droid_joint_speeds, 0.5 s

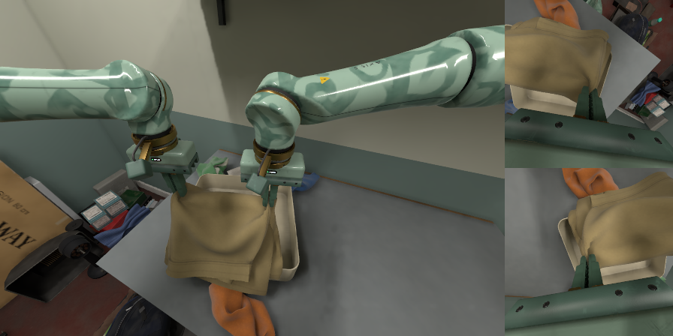R joints 126 18 -107 109 -93 89 -116, 397 -36 257, 1 0 -100, 12 99 0, 3. L joints 125 42 -107 116 140 -100 94, 417 167 269, 0 -1 -100, 11 99 -1, 4. Torso joints 330. Base. Head 0 40. Camera 154 0 556, 77 0 -64, 0 -100 0

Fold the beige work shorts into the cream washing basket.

[-0.07, -0.03, -0.07, -0.15, -0.06, -0.04, -0.10, 0.99, -0.14, -0.06, 0.00, -0.16, -0.15, 0.05, -0.11, 1.00, 0.000, 0.000, 0.000, 0.000, 0.00, 0.00]
